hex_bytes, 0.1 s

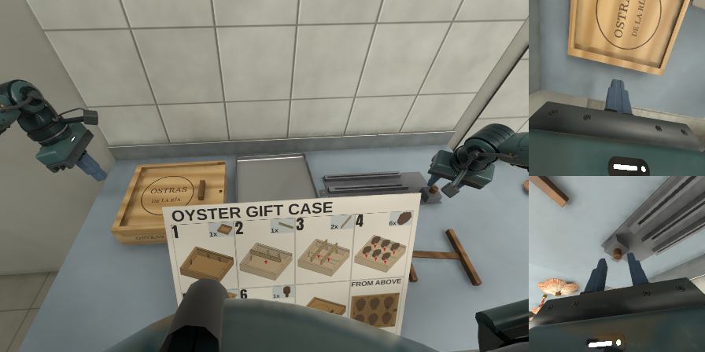R 476 494 444, 19 93 32, -87 1 49, 36. L -402 429 419, 25 97 2, 7 1 -100, 0. Base. Head -12 46. Camera 577, 0 72 70, 100 0 0

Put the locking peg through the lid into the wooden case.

7E7806879800800800AB7800800800800800800FF2800800800800800
